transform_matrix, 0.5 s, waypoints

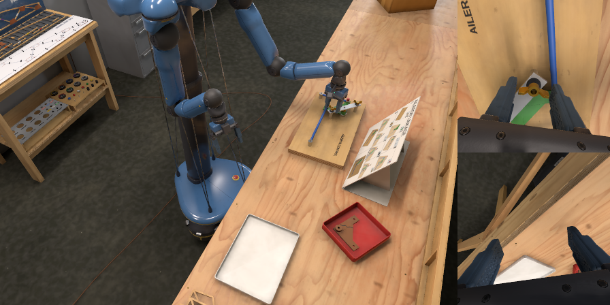R 411 -215 169, 35 0 -94, 28 95 10, 94. L 564 347 103, 0 0 -100, -100 0 0, 49. Base. Camera 1172 -944 1286, -49 46 -74, 72 70 -3
right matrix: -0.892 0.281 0.353 0.411 0.300 0.954 -0.001 -0.215 -0.337 0.105 -0.936 0.169; gripper: 0.094
left matrix: -0.001 -1.000 0.001 0.564 -1.000 0.001 -0.004 0.347 0.004 -0.001 -1.000 0.103; gripper: 0.049
base: 0.000 0.000 0.000

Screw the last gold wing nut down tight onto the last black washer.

right matrix: -0.893 0.281 0.352 0.411 0.300 0.954 -0.001 -0.215 -0.336 0.105 -0.936 0.169
left matrix: 0.008 -1.000 0.001 0.581 -1.000 -0.008 -0.004 0.372 0.004 -0.001 -1.000 0.114; gripper: 0.048
